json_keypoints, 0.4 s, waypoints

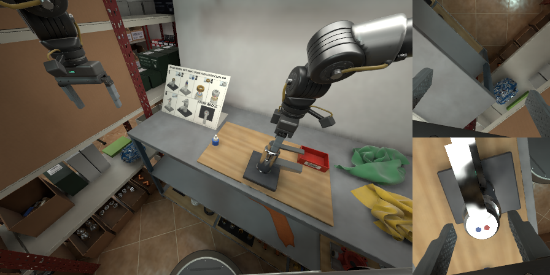R 460 -264 194, 0 0 -100, -84 54 1, 61. L 542 327 309, 0 0 -100, 0 100 0, 110. Base. Camera 132 -4 542, 72 -3 -70, -4 -100 0
{"right": {"points": [460.2, -264.5, 313.6, 493.8, -286.3, 193.4, 425.5, -242.1, 193.8]}, "left": {"points": [542.0, 326.7, 429.2, 541.9, 391.7, 309.1, 541.9, 261.7, 309.2]}, "base": [0.0, 0.0, 0.000]}

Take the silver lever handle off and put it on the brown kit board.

{"right": {"points": [459.7, -263.9, 296.4, 493.4, -285.7, 176.2, 425.1, -241.5, 176.6]}, "left": {"points": [541.9, 327.4, 428.9, 541.9, 392.4, 308.8, 541.9, 262.4, 308.9]}, "base": [0.2, 0.0, 0.000]}
